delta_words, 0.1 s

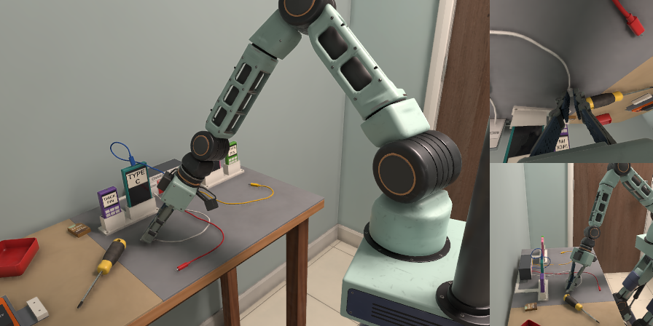R -258 550 823, -59 80 1, -2 -1 -100, 11. Camera 574, -2 41 91, 100 4 0

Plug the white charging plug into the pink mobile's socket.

R up 4 close 11
